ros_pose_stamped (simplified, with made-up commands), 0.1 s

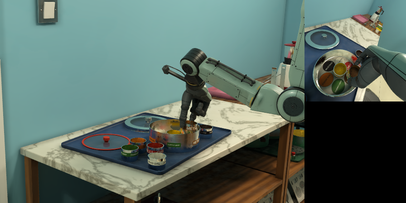R 525 11 103, 17 13 -98, 24 -97 -9, 32, tips 20 21 149, 20 89 150, 8 54 76, -14 52 68. Base. Camera -486 1218 566, 68 -69 -24, -71 -71 3
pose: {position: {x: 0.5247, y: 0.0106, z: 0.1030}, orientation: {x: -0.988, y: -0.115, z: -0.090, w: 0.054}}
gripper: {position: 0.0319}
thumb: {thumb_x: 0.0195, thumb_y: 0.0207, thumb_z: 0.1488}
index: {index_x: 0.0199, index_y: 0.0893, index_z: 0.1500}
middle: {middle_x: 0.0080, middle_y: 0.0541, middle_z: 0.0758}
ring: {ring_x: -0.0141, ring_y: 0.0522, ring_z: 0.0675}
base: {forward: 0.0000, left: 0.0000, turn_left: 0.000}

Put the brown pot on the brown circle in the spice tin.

pose: {position: {x: 0.5248, y: 0.0107, z: 0.0793}, orientation: {x: -0.988, y: -0.113, z: -0.093, w: 0.056}}
gripper: {position: 0.0169}
thumb: {thumb_x: 0.0206, thumb_y: 0.0362, thumb_z: 0.1467}
index: {index_x: 0.0216, index_y: 0.0744, index_z: 0.1477}
middle: {middle_x: 0.0080, middle_y: 0.0538, middle_z: 0.0760}
ring: {ring_x: -0.0142, ring_y: 0.0523, ring_z: 0.0676}
base: {forward: 0.0001, left: 0.0000, turn_left: 0.000}
